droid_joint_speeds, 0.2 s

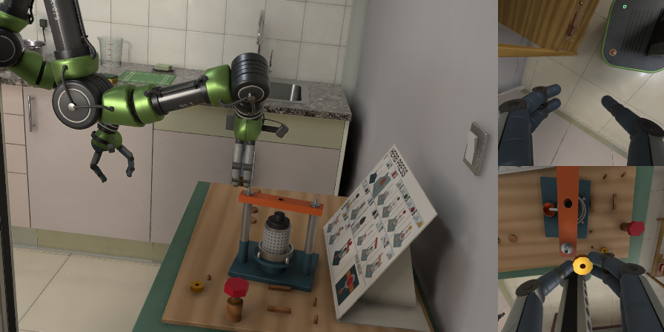R joints 25 5 105 41 -109 100, 469 -336 1061, -2 -3 -100, -35 -94 3, 20, tips 0 -18 146, 12 18 146, -12 20 147. L joints 3 -29 100 0 -97 0, 232 228 843, 25 1 -97, -97 -5 -25, 59, tips 0 39 145, 12 -37 146, -12 -37 146. Torso joints 829. Base. Camera 155 -1387 1500, 28 89 -35, 96 -26 9

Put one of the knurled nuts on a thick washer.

[-0.15, 0.08, -0.15, -0.03, 0.10, 0.01, 0.96, 0.000, 0.000, 0.000, 0.000, 0.000, 0.000, 0.000, 0.000, 0.000, 0.00, 0.00, 0.00, 0.00, 0.00, 0.00, 0.53, 0.000, 0.000, 0.000, 0.000, 0.000, 0.000, 0.000, 0.000, 0.000, 0.000, 0.000, 0.000, 0.00]
